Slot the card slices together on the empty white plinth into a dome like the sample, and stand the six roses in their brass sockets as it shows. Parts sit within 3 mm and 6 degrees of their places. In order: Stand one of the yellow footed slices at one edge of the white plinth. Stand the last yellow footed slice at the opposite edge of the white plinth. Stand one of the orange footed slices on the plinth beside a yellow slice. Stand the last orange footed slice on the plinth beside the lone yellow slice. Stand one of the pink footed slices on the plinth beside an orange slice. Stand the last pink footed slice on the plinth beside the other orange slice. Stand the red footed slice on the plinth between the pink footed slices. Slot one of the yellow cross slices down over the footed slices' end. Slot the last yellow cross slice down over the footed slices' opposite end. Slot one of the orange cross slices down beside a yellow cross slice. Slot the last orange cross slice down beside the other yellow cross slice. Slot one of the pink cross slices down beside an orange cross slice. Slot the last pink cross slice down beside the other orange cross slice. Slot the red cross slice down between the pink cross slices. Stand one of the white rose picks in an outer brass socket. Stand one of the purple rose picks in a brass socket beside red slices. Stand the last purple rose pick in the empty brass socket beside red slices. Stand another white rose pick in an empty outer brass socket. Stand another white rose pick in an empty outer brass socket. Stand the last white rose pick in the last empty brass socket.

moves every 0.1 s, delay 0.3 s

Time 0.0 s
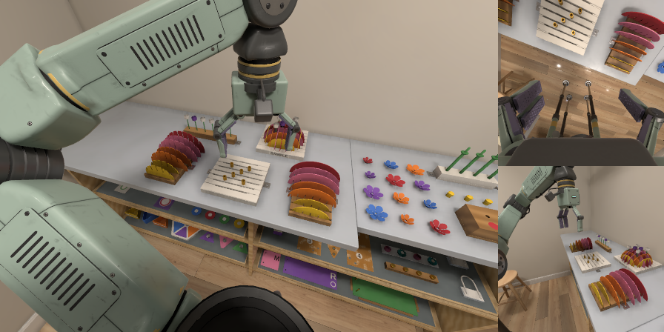C544 R500561328500600500600500505120e427533287

hold
B502502500
B506508500
B512516500
B518524500
B524530500
B528534500
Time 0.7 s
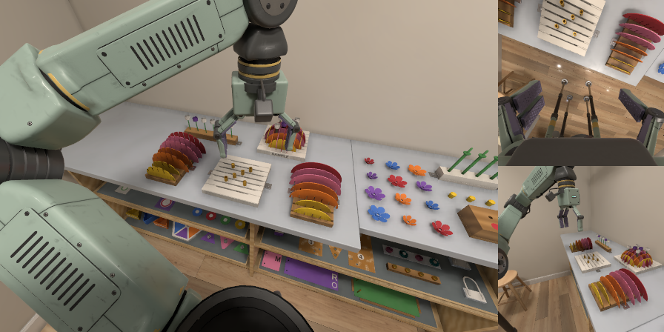C544 R500561328500600500600500505120e427533286

B530537500
B531540500
B531540500
B529537500
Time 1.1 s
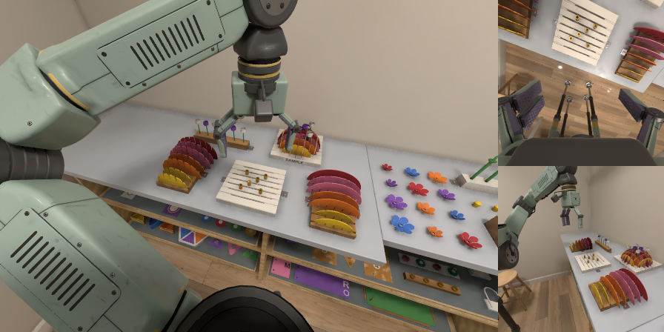C544 R500561328500600500600500505120e429533285

B526533500
B521527500
B516521500
B511514500
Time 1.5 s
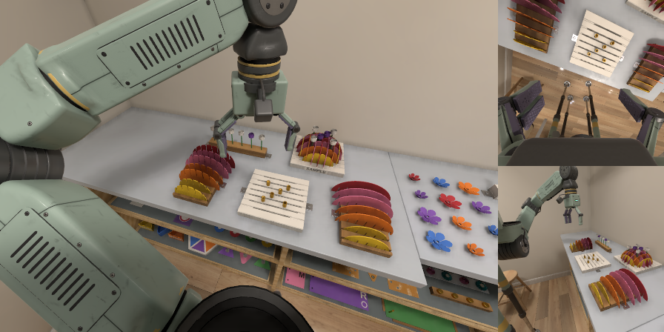C544 R500561327500600500600500505120e429533285

B505506500
hold
hold
hold
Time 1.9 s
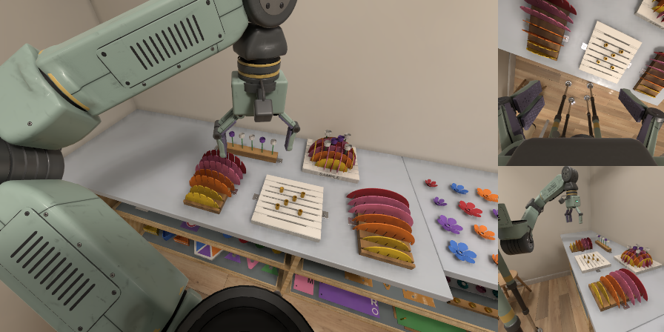C544 R500561327500600500600500505120e427533286

hold
hold
hold
R495504501500496500460
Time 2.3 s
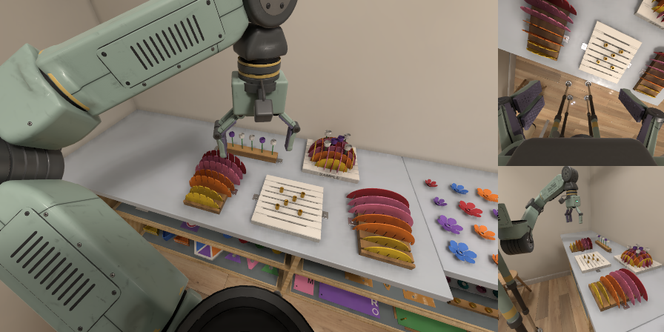C544 R500561328500600500600500505120e427533287

R489508503500491500460
R484512504500486500460
R481514504500483500460
R479515505500481500460
R479514505500481500460
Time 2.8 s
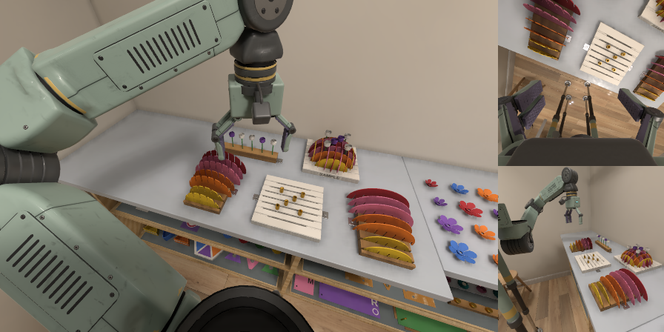C544 R498563328500600500599500511115e425534285

R479515505500481500460
R479515505500482500460e492501482
R478515505500482500460
R479515505500482500460
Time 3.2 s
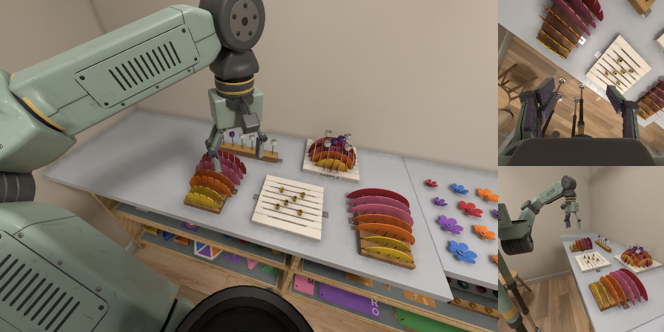C544 R490569330500600500593500537081e421536279

R480515505500482500460
R480515505500482501500
R479516504500482501500
R479517504500481500500
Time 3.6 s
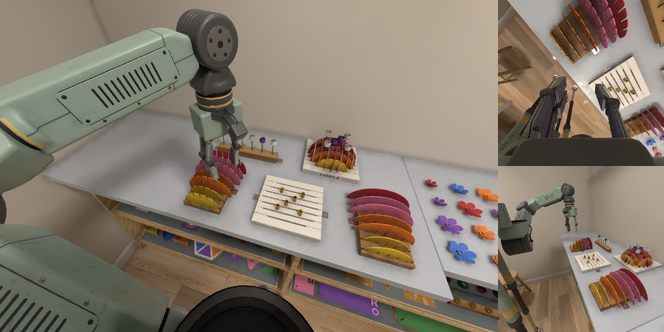C544 R481576332500600500579500561045e418537271

R479518505501482500500
R479520505501482500500
R480524505500482500500e497503489
R481528505500483500500
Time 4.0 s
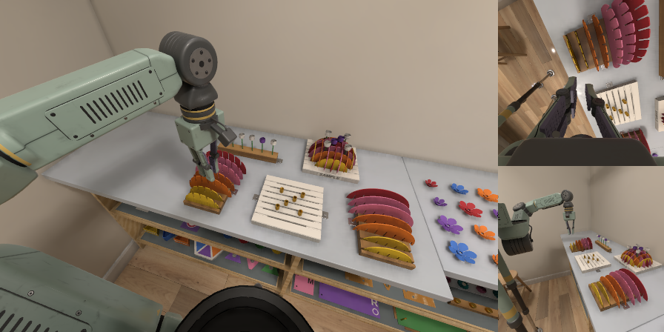C544 R472583334500600499560500580014e415538266

R486526503500488501500
R491523501500493501500
R496514501500496500500
hold
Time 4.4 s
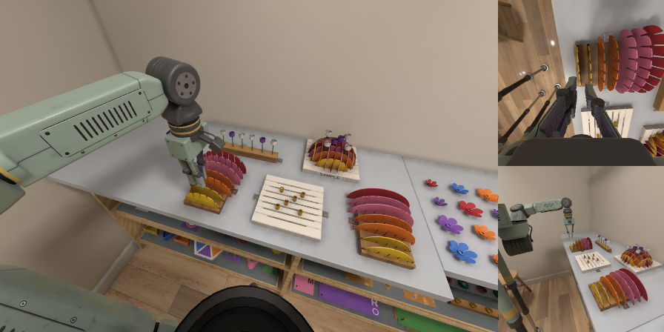C544 R463593337500600500537500593014e414540262

R500500500
hold
R500502500
R501511499
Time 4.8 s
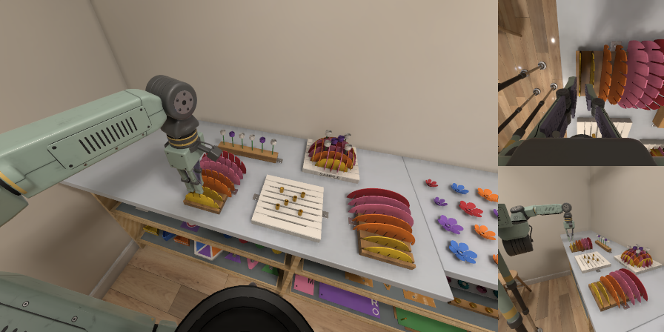C544 R461599337500600499530501595014e413542261

R501520498
R501522499
R500520500
R500512500
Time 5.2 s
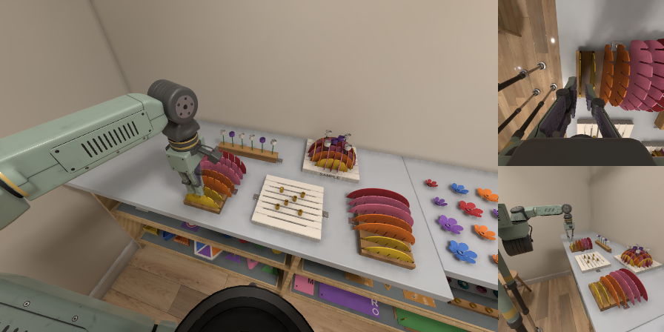C544 R461602337500600500530500595014e412543261

hold
hold
R500500500500500500486
hold
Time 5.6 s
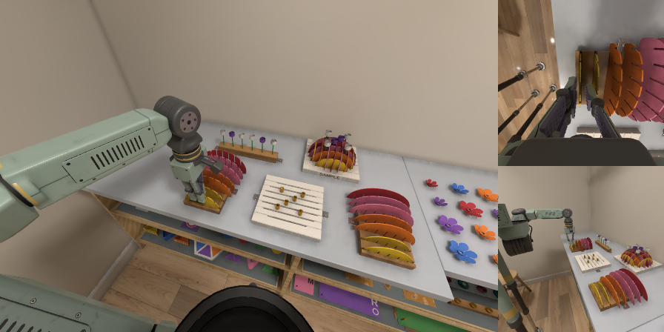C544 R461609336500600499530500595014e411546262

hold
hold
hold
hold
hold
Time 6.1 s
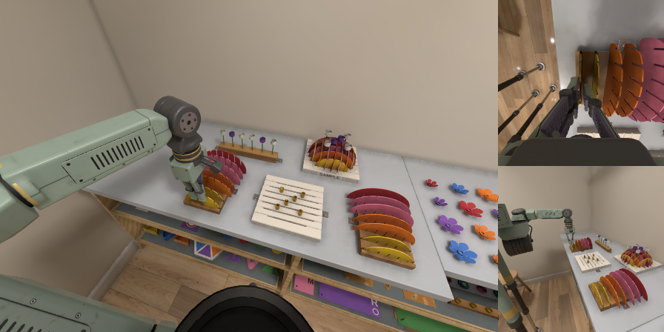C544 R461609336500600499530500595003e411546261

hold
R500498500
R500490500
R501480500
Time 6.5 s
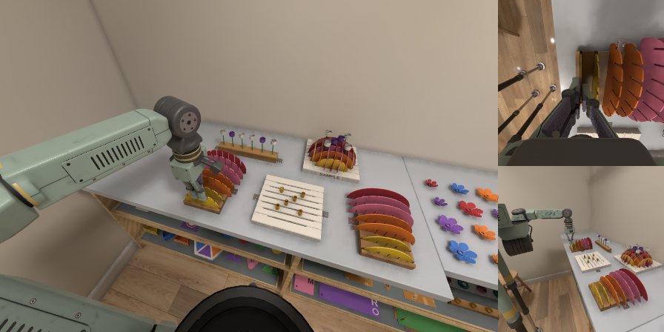C544 R461609336500600499530501595001e411546262

R503467500
R507458498e502495504
R518458495e503496509
R530464493500500499500e508488512
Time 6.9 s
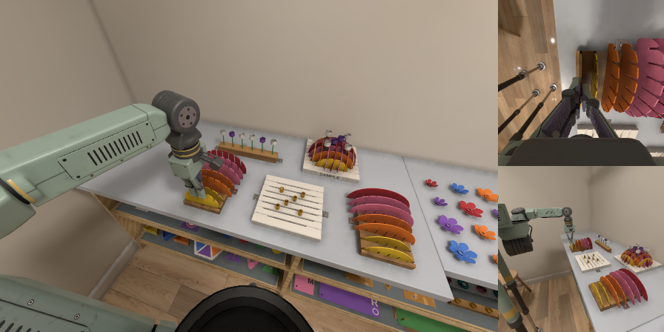C544 R461605336500600499530500595001e412545261

R542475490499501499500e511482515
R549487488499501498500e509493523
R552496488499500498500e507503530
R552500488499500497500
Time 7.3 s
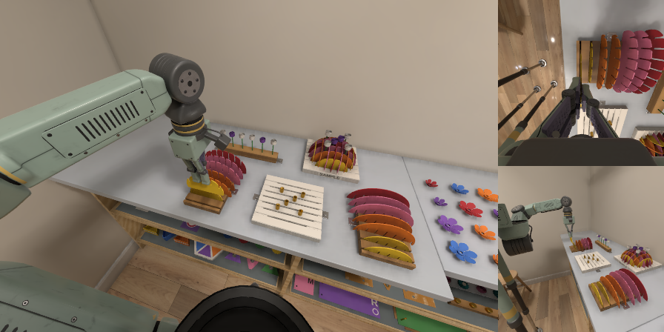C544 R469588335501600500530500595001e414541264

R554501487e512500534
R553501487500500498500e515502538
R552503487499500498500e517507542
R550506488499500497500e520509542
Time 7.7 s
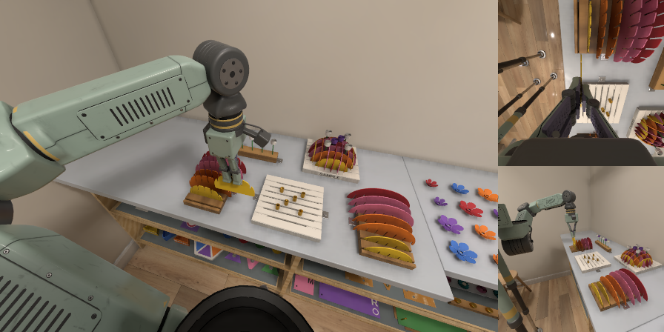C544 R490584329503600499531500595001e418538275

R546516489
R537525491500500498500e517511531
R521528495e508523525
R509525498e502522515
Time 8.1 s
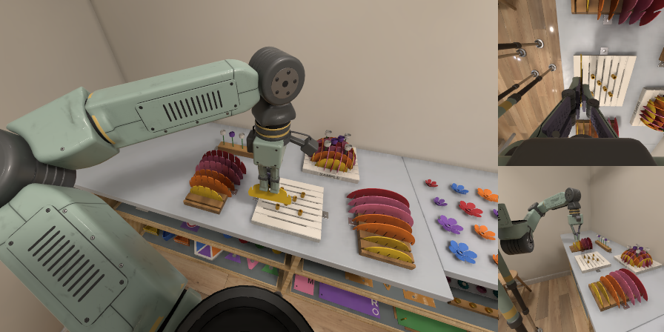C544 R509585324504600498531500595001e426540292

R502514500
R500505499
hold
hold
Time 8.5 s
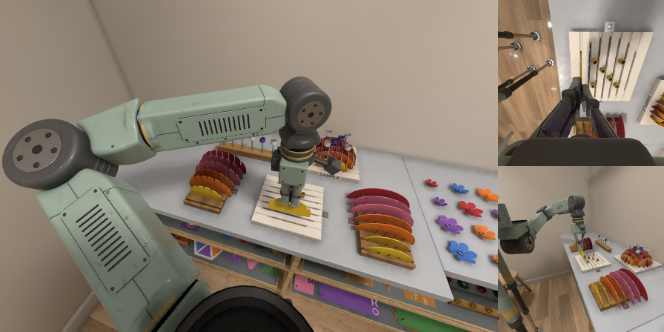C544 R522596321507600498531500595001e431546302

R500507501
R500513501
R500515500
R500513499
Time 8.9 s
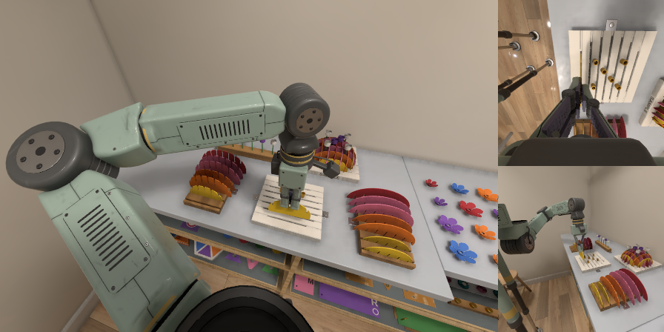C544 R522598321507600498531500595001e431547302

R500511499
R500509500
R499507501499500499500
R499505501
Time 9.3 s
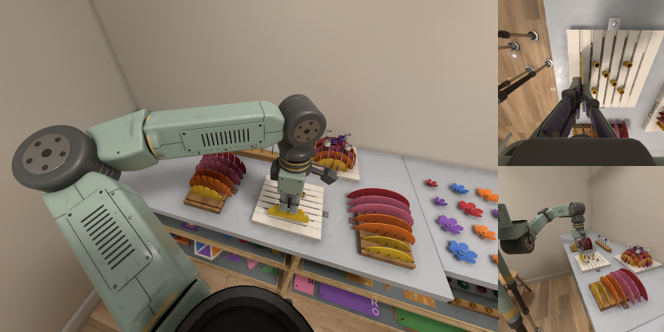C544 R522603321507600498531500595001e430549303

R498504501
R498504500
R499504500501500502500
R501504500502500505500
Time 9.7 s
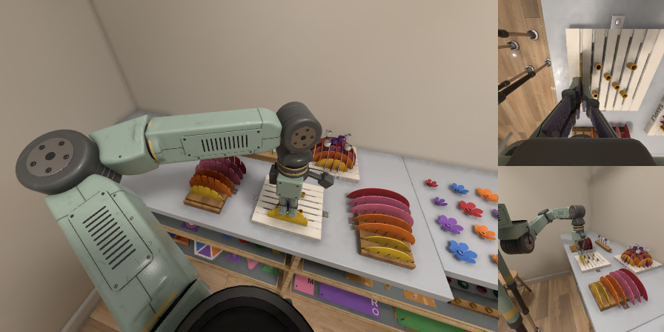C544 R522606321507600497531500595001e430551303

R502506500502500506500
R502507499502500505500
R501506499
R501504500
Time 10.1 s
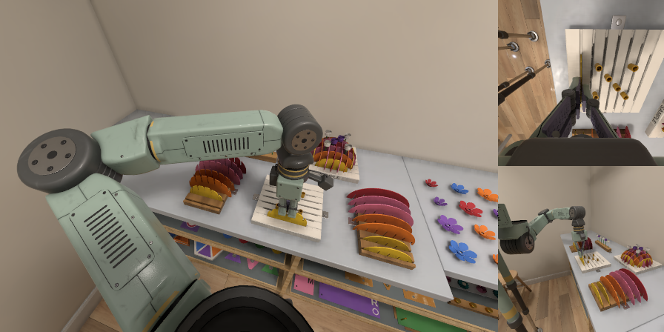C544 R522607321505600498531500595001e431550304

R500503500500500501500
R500503500
hold
hold
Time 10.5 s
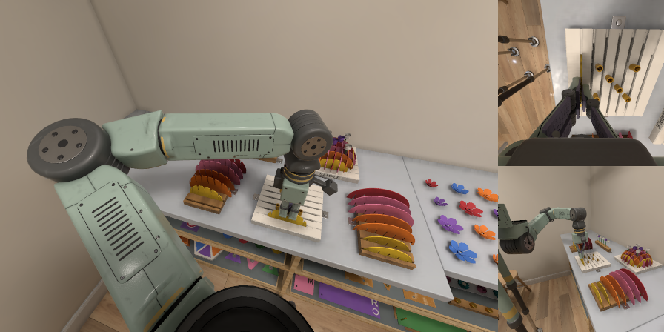C544 R523609321500600500531500595001e433548306

R500500500500500500500
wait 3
R500500500500500500510
R500500500500500500503
R500496500
R500484500
R496473501
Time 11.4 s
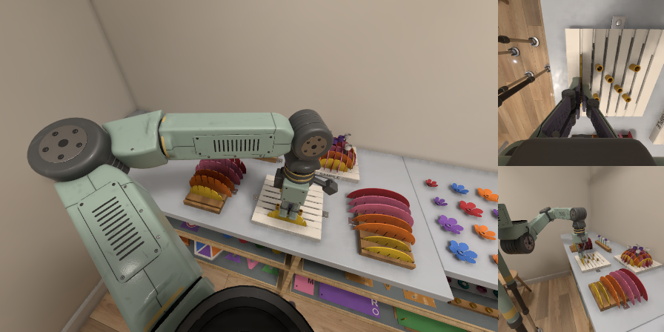C544 R523609321500600500531500595001e434548306

R486466505
R474470510
R460481515
R451491518500500501506
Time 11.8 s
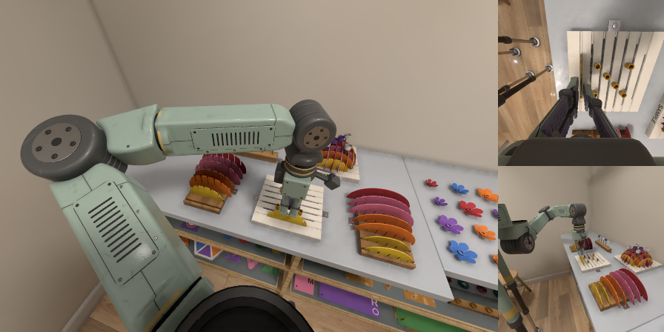C544 R522603321500600500531500595008e433545305

R448497519
R448499519e477510467
R448501519e482499464
R448501519e484500467
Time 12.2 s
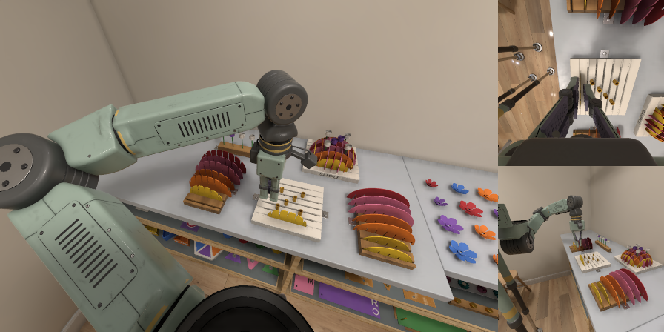C544 R507594327500600500531500595009e424547294

R448501519e487506474
R449504519e491498474
R454509517e493496477
R463514514e494503485
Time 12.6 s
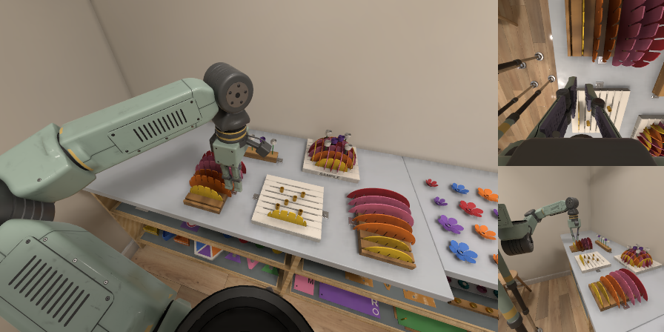C544 R488593334500600500531500595014e415550280

R478520508
R491520504
R499511501
R500503500500500500500
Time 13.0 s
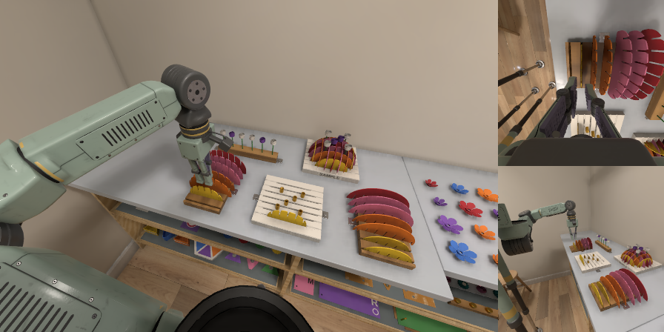C544 R466597342500600500531500595014e412551271

R500500500
hold
R501503500
R501510500
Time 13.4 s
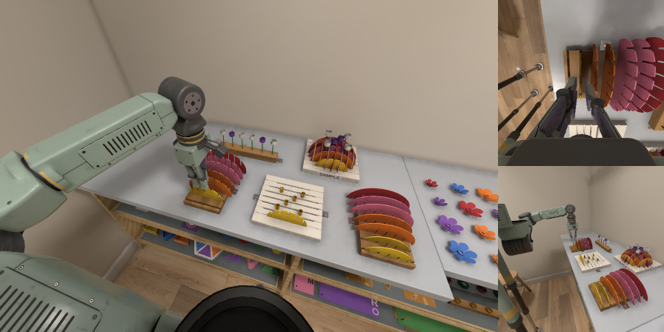C544 R463602343500600500531500595014e411554271

R500515500
R500516500
R500512500
R500506500
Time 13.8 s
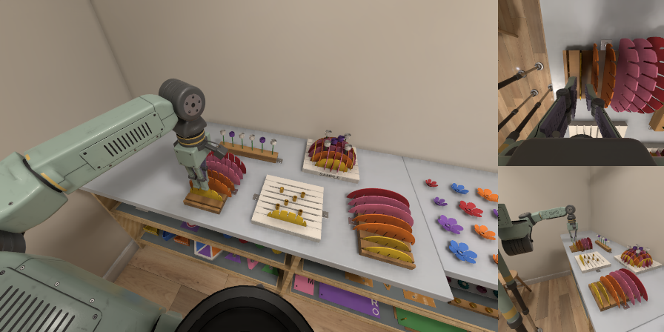C544 R463603343500600500531500595014e411555271

hold
hold
R500500500500500500486
hold
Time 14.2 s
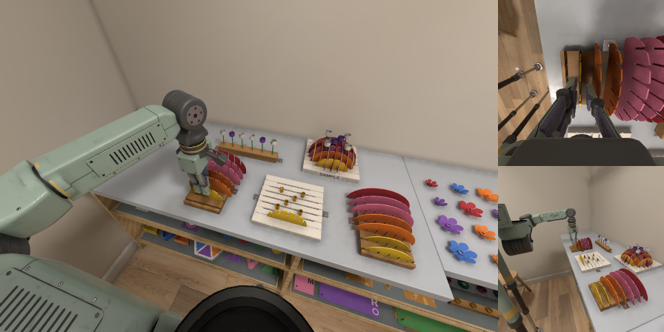C544 R463609343500600500531500595014e410557271

hold
hold
hold
hold
hold
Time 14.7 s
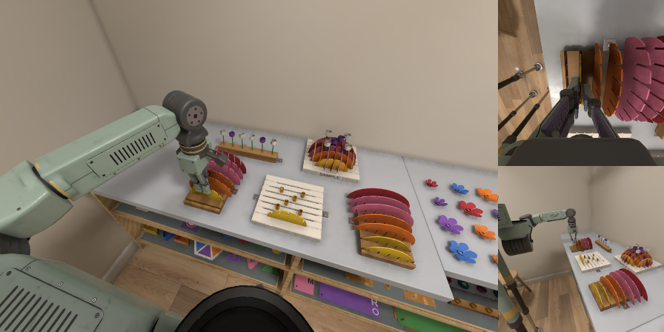C544 R463609343500600500531500595002e410557271

hold
R500496500
R500487500
R501476500
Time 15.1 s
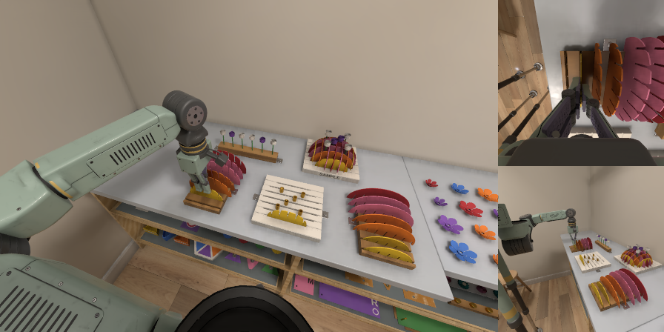C544 R463609343500600500531500595001e410557271

R504464501
R511456502
R523458503
R535468505499500499500
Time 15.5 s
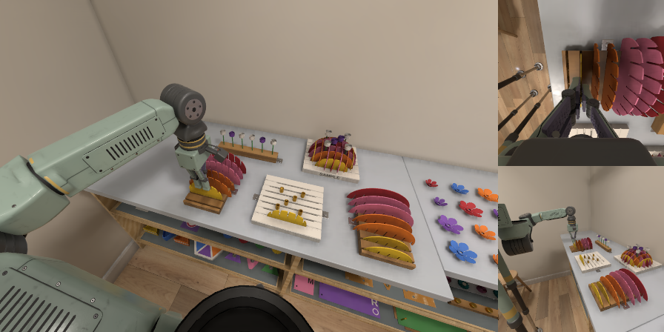C544 R463604343500600500531500595001e411555271

R547480507499500498500
R552491507
R553498507500500498500
R554500508
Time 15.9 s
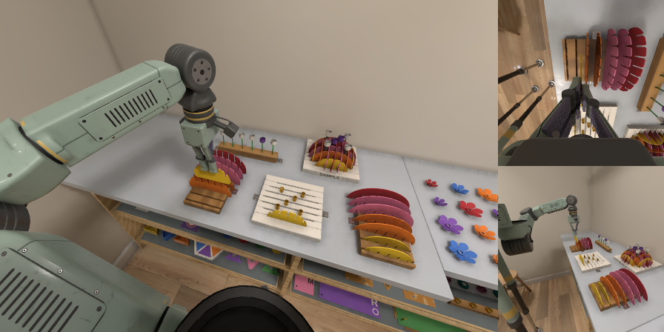C544 R473587344500600499531500595001e416545277

R553500508500500498500
R555501508500500498500
R555501507500500497500e529507539
R553503507e530510538
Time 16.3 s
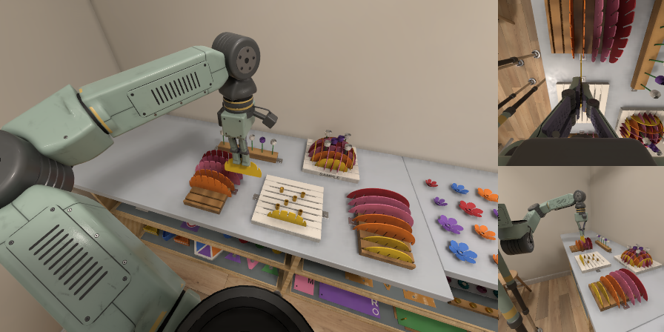C544 R495584347502600499531501595001e425540291

R551510507500500498500e531506533
R544520507500500498500e527505526
R532533505
R517539503
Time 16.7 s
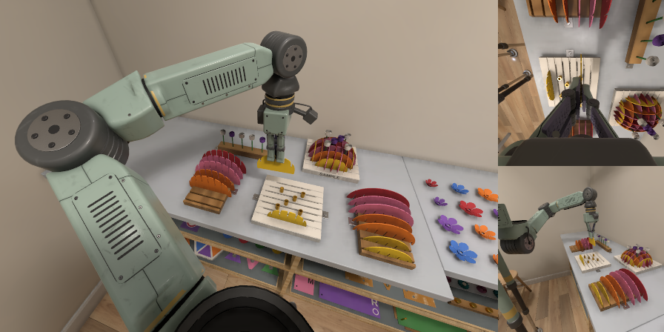C544 R515585350505600498531500595001e438541307

R506534501
R501524500
R499512500
hold
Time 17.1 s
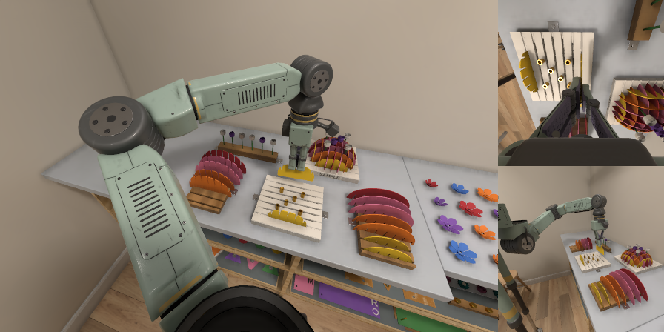C544 R532595352506600498531500595001e447545316

hold
hold
hold
R500504500
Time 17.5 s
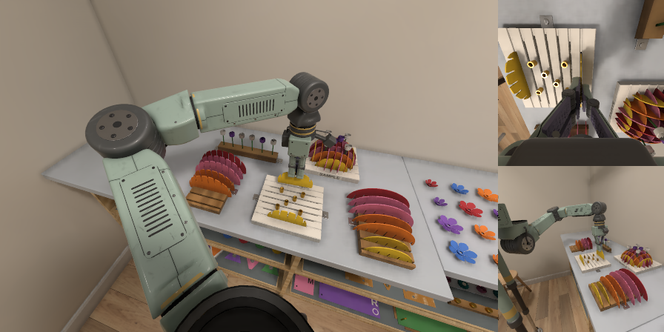C544 R533604352507600498531500595001e446548317

R500507500
R499508500
R499506501499500499500
R498504501
R498504501500500500500
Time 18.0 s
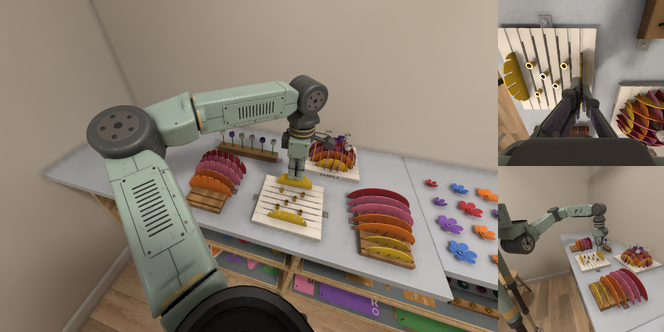C544 R533606352507600498531500595001e446548317

R499504500501500503500
R501504499502500505500
R502506499502500505500
R502506499501500504500
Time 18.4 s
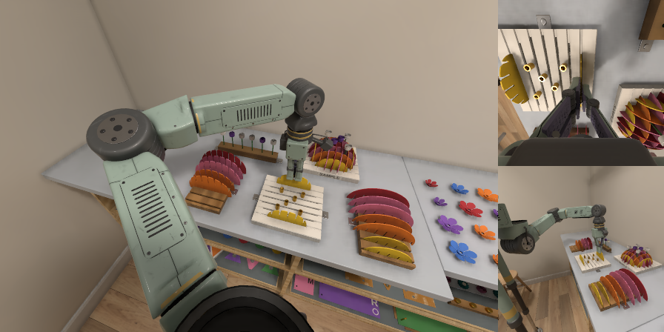C544 R532607353508600497531500595001e445550317

R502506500500500503500
R501505500
hold
R500503500500500500500
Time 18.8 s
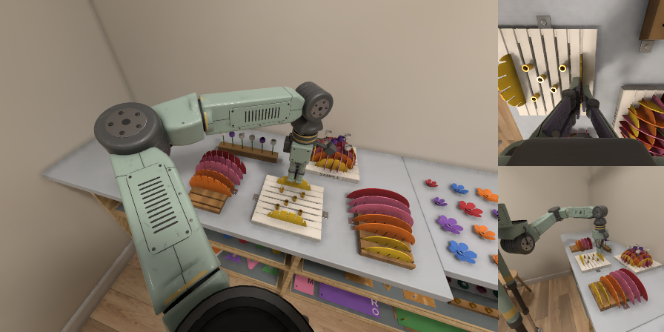C544 R533609352501600500531500595001e448548318

hold
hold
R500500500
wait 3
R500500500500500500510
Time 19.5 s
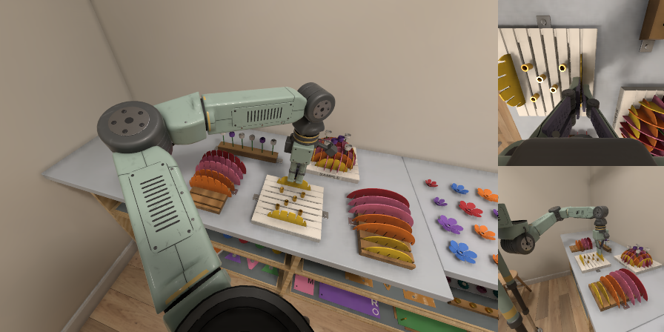C544 R533609352500600500531500595001e449547319

R500500500500500500503
R500496500
R500486500
R497476500
R489468499
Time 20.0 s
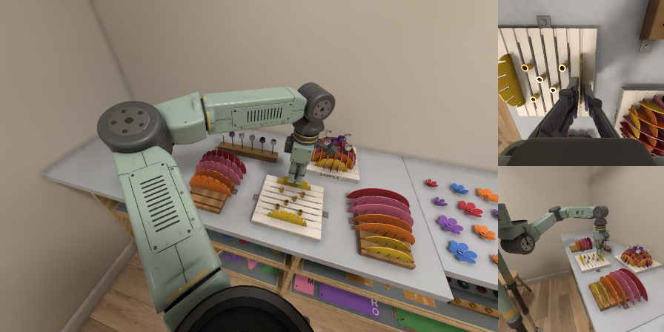C544 R533609352500600500531500595012e449547319

R477469499
R463478499
R453488498500500500507
R450496497
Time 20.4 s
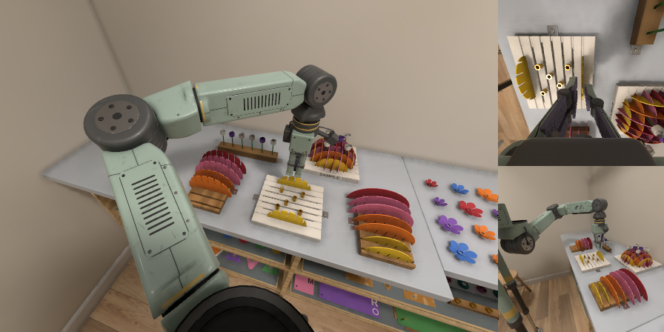C544 R530598352500600500531500595009e448543316

R450499498
R449501498
R448501498
R448500498
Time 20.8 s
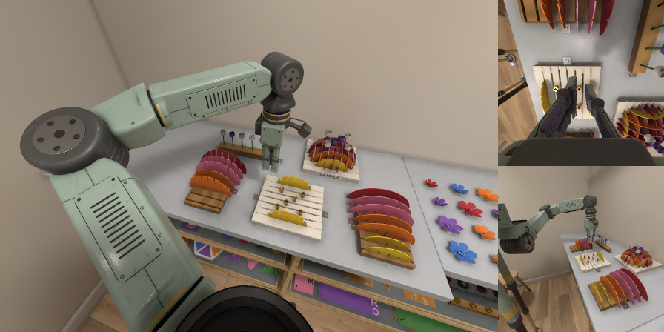C544 R511594351501600500531500595015e435543306

R449500498
R450500498
R451502498
R457505498
